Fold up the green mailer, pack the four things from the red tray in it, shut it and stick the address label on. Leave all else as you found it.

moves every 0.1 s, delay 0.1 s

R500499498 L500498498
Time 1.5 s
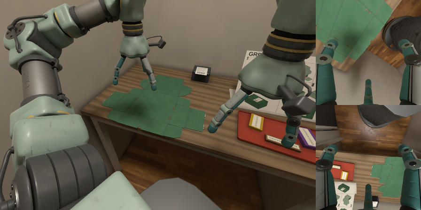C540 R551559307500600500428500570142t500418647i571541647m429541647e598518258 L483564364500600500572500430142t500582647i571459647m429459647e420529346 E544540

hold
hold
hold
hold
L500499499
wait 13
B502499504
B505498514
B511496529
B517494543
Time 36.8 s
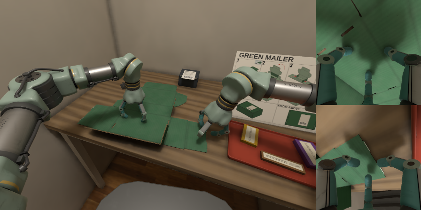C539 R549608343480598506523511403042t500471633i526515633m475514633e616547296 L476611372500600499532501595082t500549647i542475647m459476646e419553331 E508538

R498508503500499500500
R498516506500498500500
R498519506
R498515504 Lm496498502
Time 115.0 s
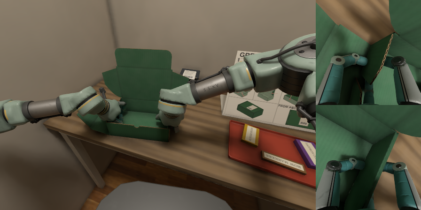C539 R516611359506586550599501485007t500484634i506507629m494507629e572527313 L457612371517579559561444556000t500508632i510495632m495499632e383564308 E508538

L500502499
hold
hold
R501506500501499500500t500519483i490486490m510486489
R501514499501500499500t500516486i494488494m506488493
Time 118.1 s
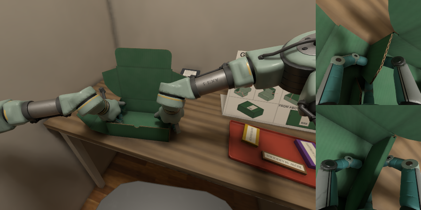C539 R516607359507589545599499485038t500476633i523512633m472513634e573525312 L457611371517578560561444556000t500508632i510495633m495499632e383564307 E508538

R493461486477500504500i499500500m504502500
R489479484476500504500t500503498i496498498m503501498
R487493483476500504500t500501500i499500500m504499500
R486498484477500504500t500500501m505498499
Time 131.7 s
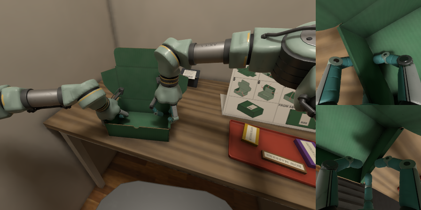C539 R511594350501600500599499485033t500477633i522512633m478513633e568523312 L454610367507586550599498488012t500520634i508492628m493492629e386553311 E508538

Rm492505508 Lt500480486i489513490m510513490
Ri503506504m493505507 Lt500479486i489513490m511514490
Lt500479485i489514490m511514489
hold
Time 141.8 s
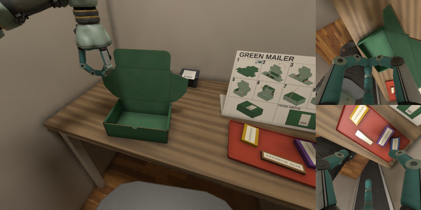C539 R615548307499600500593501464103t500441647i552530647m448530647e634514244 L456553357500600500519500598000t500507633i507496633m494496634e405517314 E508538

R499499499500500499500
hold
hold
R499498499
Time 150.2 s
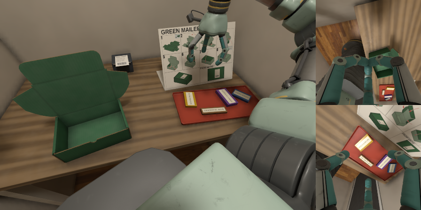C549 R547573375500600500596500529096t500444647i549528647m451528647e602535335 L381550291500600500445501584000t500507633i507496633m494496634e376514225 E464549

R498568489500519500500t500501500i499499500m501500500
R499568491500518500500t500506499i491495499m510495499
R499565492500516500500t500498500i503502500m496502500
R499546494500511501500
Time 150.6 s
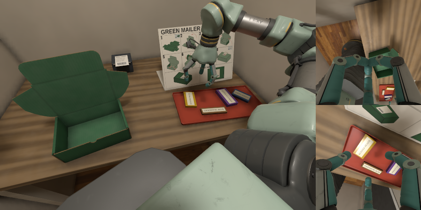C549 R546597372501600500600499507086t500448647i544525647m457525647e605546335 L381550291500600500445501584000t500507633i507496633m494496634e376514225 E464549

Rt500497500
hold
hold
R500498499
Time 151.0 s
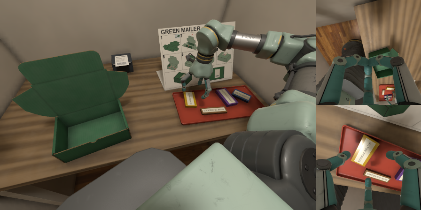C549 R546609370500600499600500498092t500446647i546527647m453527647e606549334 L381550291500600500445501584000t500507633i507496633m494496634e376514224 E464549

hold
R500504500 Lt500498498
R500512500
R500521500
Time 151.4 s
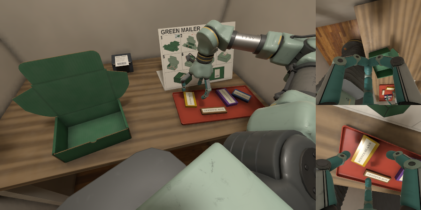C549 R546610371500600500600500498092t500446647i547527647m453527647e606550334 L381550291500600500445501584000t500508633i507496633m494496634e376514225 E464549

R500525500501500499500
R500525500 Lt500497498
R500522499
R500519499
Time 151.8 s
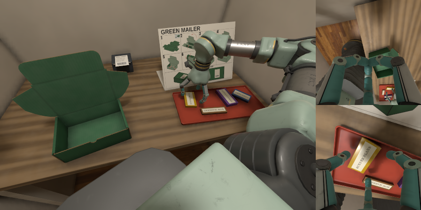C549 R546618371501600500600499498092t500446647i547527647m453527647e606551335 L381550291500600500445501584000t500508633i507496633m494496634e376514225 E464549

R500516499
R500512499
R500507499
hold
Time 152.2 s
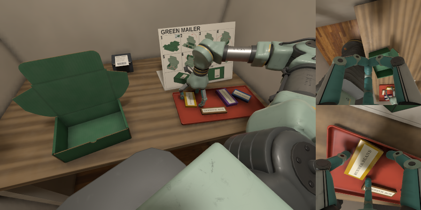C549 R546624371501600500600499498092t500446647i547527647m453527647e605552335 L381550291500600500445501584000t500508633i507496633m494496634e376514225 E464549

hold
Rt500505500i496498500m504498500
hold
Rt500505500i496498500m504498500
Rt500505500i496497500m504498500
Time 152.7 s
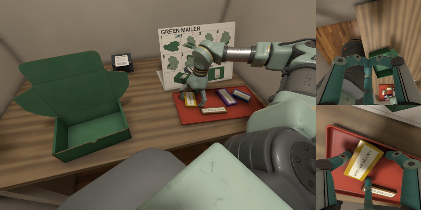C549 R546624371501600500600499498087t500449647i545526647m454526647e605552335 L381550291500600500445500584000t500508633i507496633m494496634e376514225 E464549

Rt500505500i496497500m504498500
Rt500505500i496497500m504498500 Lm505502497
Rt500505498i496498499m504498500
Rt500499500i498499499m504498500
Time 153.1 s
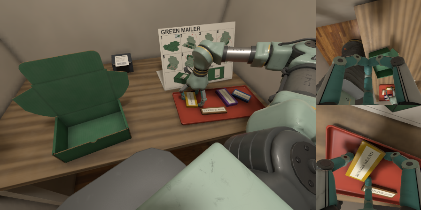C549 R546624371501600500600499498078t500454647i541524647m458524647e605552335 L381550291500600500445501584000t500508633i507496633m494496634e376514225 E464549

Rt500499500i501500500m504497499
Rm504497499
Rm504497497
Ri499499500m503498499 Lm504502497
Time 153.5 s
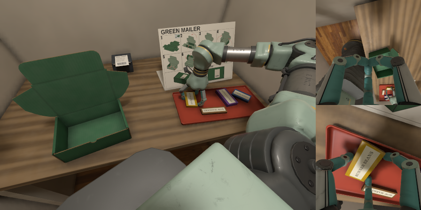C549 R546624371501600500600499498076t500454646i540523647m461523646e605552335 L381550291500600500445501584000t500508633i507496633m494496634e376514225 E464549

Rt500505500i494496499m505496500
Rt500509499i489493498m509494500
Rt500512498i487492497m512493498
Ri491493498m509493498
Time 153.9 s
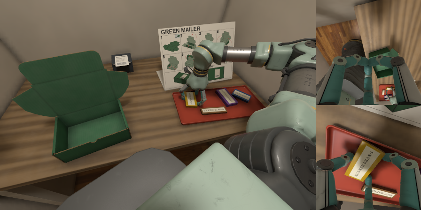C549 R546624371501600500600499498070t500454647i536522646m465521645e605552335 L381550291500600500445501584000t500508633i507496633m494496634e376514225 E464549

R500497498t500513498i495493499m507492497
R499493498i497492499m504492497
R499490499t500512498m503491497
R498488499
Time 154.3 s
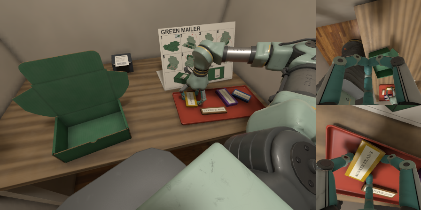C549 R546624371501600500600499498064t500455646i532521645m470521644e605552335 L381550291500600500445501584000t500508633i507496633m494496634e376514225 E464549

R498479499i498491499m502491498
R499463499
R499459499
R500469498m501491499
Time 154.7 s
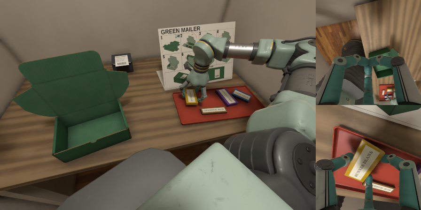C549 R545618371501600500600499498064t500454646i532520645m470520644e605551335 L381550291500600500445501584000t500508633i507496633m494496634e376514224 E464549

hold
hold
Ri500491499m500491499
hold
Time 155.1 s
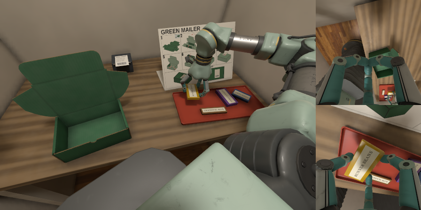C549 R545611371501600500600499498064t500454646i532520645m469519644e606550335 L381550291500600500445501584000t500508633i507496633m494496634e376514225 E464549

R497497498500501500500
R481492490500506500500
R461487481500511500500
R446485473500516500500
R439487469500519500500e458478529
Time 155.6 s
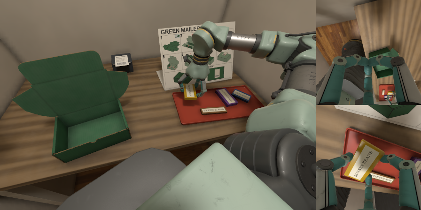C549 R540609369501600500600499492064t500454646i532519645m469519644e603548337 L381550291500600500445500584000t500508633i507496633m494496634e375514225 E464549

R438489467500520501500e455479528
R438490465500521501500
R440490464500521501500
R440489464500521501500
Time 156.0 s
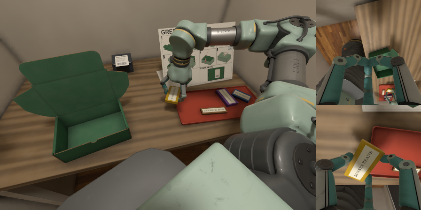C549 R520605359501600500596499470064t500454646i532519645m469519644e589541346 L381550291500600499445501584000t500508633i507496633m494496634e376514225 E464549

R440489465500521501500
R440488464500520501500
R440488465500520501500
R440488465500520500500e429490512
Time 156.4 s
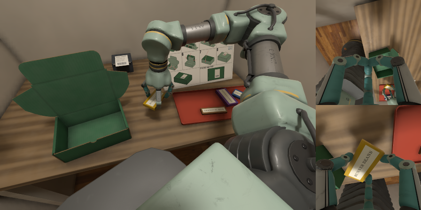C549 R500602347501600501586500449064t500454646i532519645m469519644e569537354 L381550291500600500445501584000t500508633i507496633m494496634e376514224 E464549

R439490466500520500500e426490507
R438491466500519501500
R438495468500519501500
R438498469499519501500
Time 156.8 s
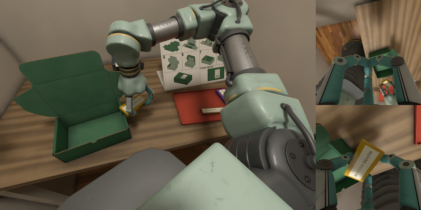C549 R479599336501600501572500431064t500454646i532519645m469519644e545533357 L382550291500600500445501584000t500508633i507496633m494496634e376514224 E464549

R438505472500519501500
R438512475500518501500
R442525480500518501500
R448536484500517501500
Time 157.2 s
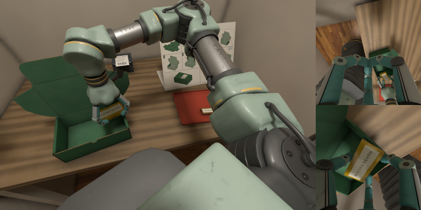C549 R458600326501600500555500417064t500454646i532519645m469519644e521535355 L382550291500600500445501584000t500508633i507496633m494496634e376514224 E464549

R461549490500513501500
R473555494500508501500
R487546497
R495530499
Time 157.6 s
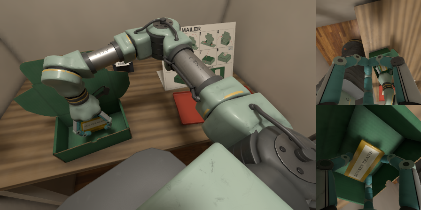C549 R443615322501600500541500409064t500454646i532519645m469519644e506546351 L382550291500600500445501584000t500508633i507496633m494496634e376514225 E464549

R500516500
R502510500t500510498i499496499m502495499
R502506499t500503500i500498500m500498500
Rt500499500i501500501m499500501
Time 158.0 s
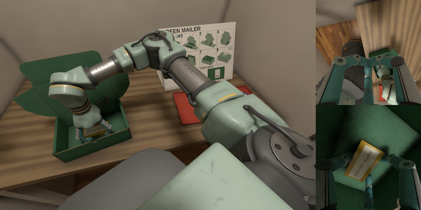C549 R441624322500600500540500408064t500454646i532519645m469519644e504552351 L382550291500600500445500584000t500508633i507496633m494496634e376514224 E464549

R501500500t500498500i502501501m498501503
Rt500497500i503501501m497501502
Rt500497500i505502501m496502502
Rt500492500i513506501m486506501
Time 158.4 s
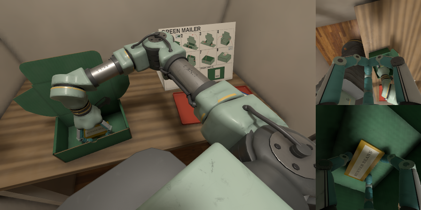C549 R441625322500600500540500408068t500451646i533521646m467521646e504553351 L382550291500600500445500584000t500508633i507496633m494496634e376514224 E464549

Rt500495500i516508500m483508500
Rt500498500i517508499m482508499
Ri513506499m486507499
Ri509504499
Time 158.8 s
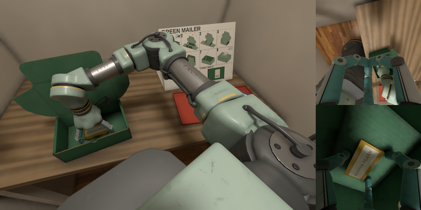C549 R441625322500600500540500408093t500445647i547527647m453527646e504553351 L382550291500600500445501584000t500508633i507496633m494496634e376514224 E464549

Ri501501500
Ri495498501m499501500
Ri493497501m501499500
Rm504498500
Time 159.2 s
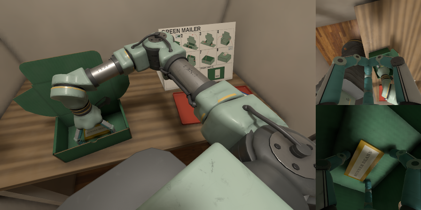C549 R441625322500600500540500408102t500446647i552530646m445531646e504553351 L382550291500600500445501584000t500508633i507496633m494496634e376514224 E464549

Ri494497500m506497500
R501498500i495497500m506497501
R501489499i495497500
R501480499
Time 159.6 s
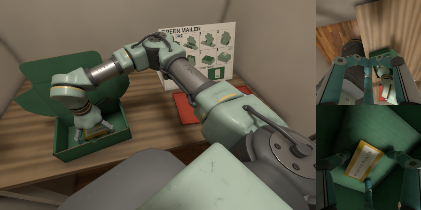C549 R441625322500600500540500408094t500445647i547527646m451528646e504553351 L382550291500600500445501584000t500508633i507496633m494496634e376514224 E464549

R501480499i501500500
R501487500i502501500
R502495500
hold
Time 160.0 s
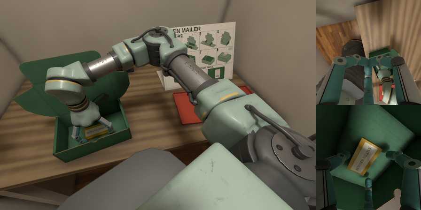C549 R441620322500600500540500408092t500445647i546527647m452527647e504549351 L382550291500600500445500584000t500508633i507496633m494496634e376514225 E464549

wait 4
R502499501
hold
hold
R502499500
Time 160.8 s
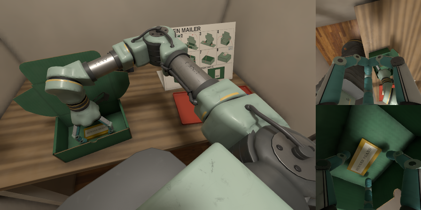C549 R441619322500600500540500408093t500445647i547527647m453527647e504549351 L382550291500600500445501584000t500508633i507496633m494496634e376514224 E464549

hold
Lm503502497
hold
R505488499t500495500i505503500m496503500
R511468499500499500500
R523452499500496500500
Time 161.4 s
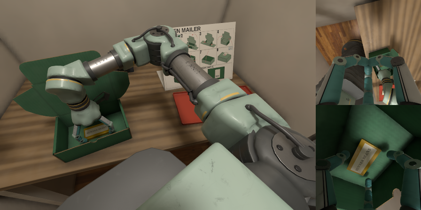C549 R442618322500600500540500408098t500443647i549528647m451528647e505549351 L382550291500600500445501584000t500508633i507496633m494496633e376514224 E464549

R537448500500491500500 Lm504502497
R550456503500487500500
R559466506500485500500
R564476510500484500500
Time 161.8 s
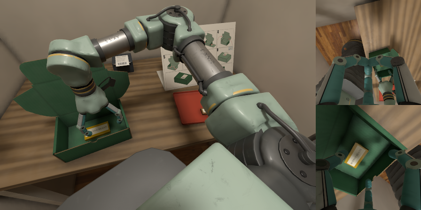C549 R454602323500600500549500413103t500441647i551529647m449530647e514538354 L382550291500600500445500584000t500508633i507496633m494496633e376514225 E464549

R566485513500484499500
R567491516500484499500
R567496518500484499500
R567499519500483499500
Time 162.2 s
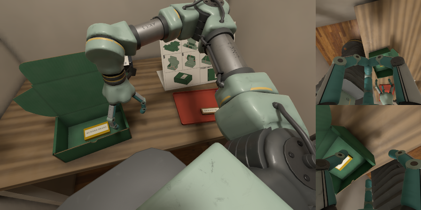C549 R476597327500600501565501424103t500441647i551530647m449530647e536533357 L382550291500600500445501584000t500508633i507496633m494496633e376514224 E464549

R566502521500483499500
R565504523500483499500
R564505524500483500500
R564505525500483500500
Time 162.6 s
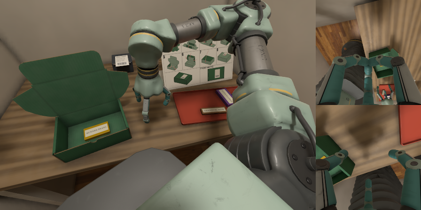C549 R497598335500600500578500438103t500441647i552530647m449530647e561534356 L382550291500600500445501584000t500508633i507496633m494496633e376514224 E464549

R564506525500482499500
R564506526500482499500
R563507526500482499500
R562506527500482499500
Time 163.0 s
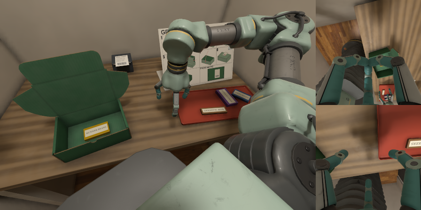C549 R519601344500600500589500455103t500441647i552530647m449530647e586540347 L381550291500600500445501584000t500508633i507496633m494496633e376514224 E464549

R562506526501482499500 Lt500496498
R562506527501481499500
R563505526501481500500
R563505527500481499500 Lt500497498
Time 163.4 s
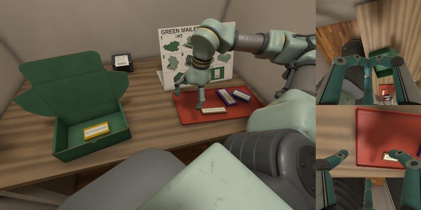C549 R540603353500600500597500474103t500441647i552530647m449530647e605549335 L381550291500600500445501584000t500507633i507496633m494496633e376514225 E464549

R563504526500481499500 Lm504503497
R563504526500480499500
R563503526501480499500e518519474
R563502525501480499500e515516477
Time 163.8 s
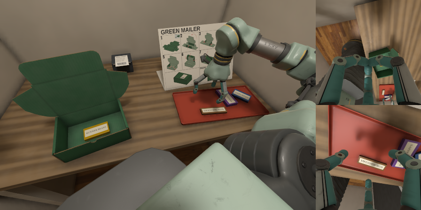C549 R561605363500600500600500496103t500441647i552530647m449530647e616558323 L381550291500600500445501584000t500507633i507496633m494496634e375514225 E464549

R563501525501480499500e512513480
R563504523500481499500e510508483
R562508522500482499500e508504486
R550510516500486499500e505502491
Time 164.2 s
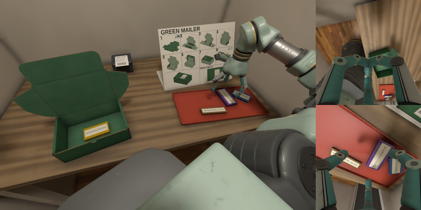C549 R582607371500600500598500518103t500441647i552530647m449530647e621563315 L381550291500600500445500584000t500507633i507496633m494496634e375514225 E464549

R531506509
hold
hold
hold
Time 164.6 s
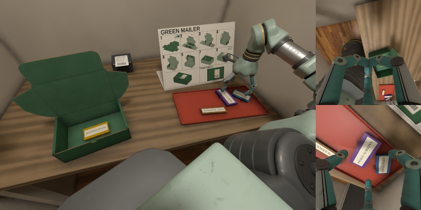C549 R592609375500600500596500528103t500441647i552530647m449530647e622564312 L381550291500600500445500584000t500507633i507496633m494496634e375514225 E464549

hold
R500498499
Lm504502497
R499503499
R497512498500501500500
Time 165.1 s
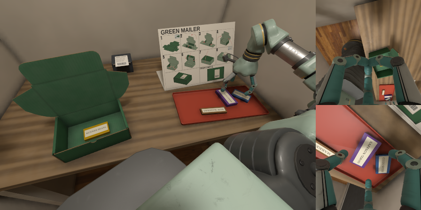C549 R593609375500600500596499528103t500441647i552530647m449530647e622564312 L381550291500600500445501584000t500507633i507496633m494496634e375514225 E464549

R496520498
R496525497500502501500
R497524497
R498521498
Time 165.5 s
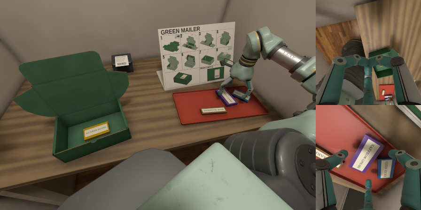C549 R591616375500600500596500526103t500441647i552530647m449530647e623565312 L381550291500600500445501584000t500507633i507496633m494496634e375514225 E464549

R499518499e499507500
R500516499
R500513499
hold
